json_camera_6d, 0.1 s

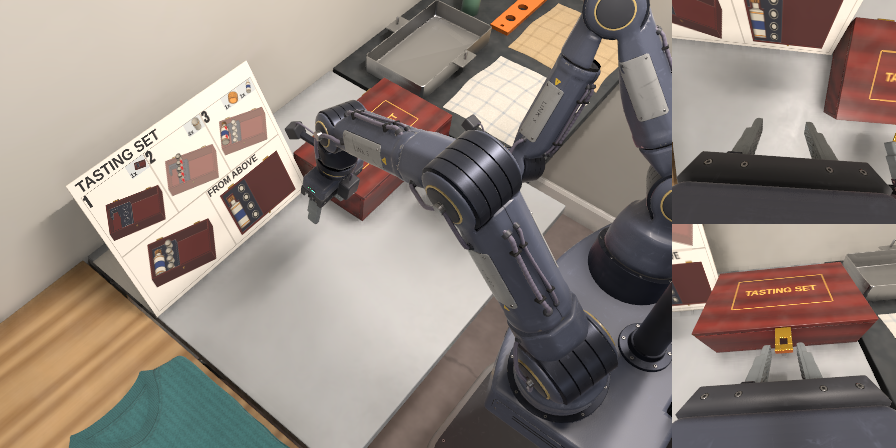R 194 -121 1435, -62 -6 78, 65 -61 46, 36. L -17 -35 1268, -13 52 85, 64 -61 47, 60. Base. Camera 1149, 1 -61 -80
{"right": {"position": [0.194, -0.121, 1.435], "rotation": [-0.446, -0.793, -0.415, 0.646, -0.607, 0.463], "gripper": 0.036}, "left": {"position": [-0.017, -0.035, 1.268], "rotation": [-0.755, -0.603, 0.258, 0.644, -0.606, 0.468], "gripper": 0.060}, "base": [0.000, 0.000, 0.000]}

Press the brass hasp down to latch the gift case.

{"right": {"position": [0.199, -0.119, 1.417], "rotation": [-0.461, -0.795, -0.395, 0.646, -0.606, 0.465], "gripper": 0.036}, "left": {"position": [-0.017, -0.035, 1.268], "rotation": [-0.755, -0.602, 0.259, 0.644, -0.607, 0.466], "gripper": 0.060}, "base": [0.000, 0.000, 0.000]}
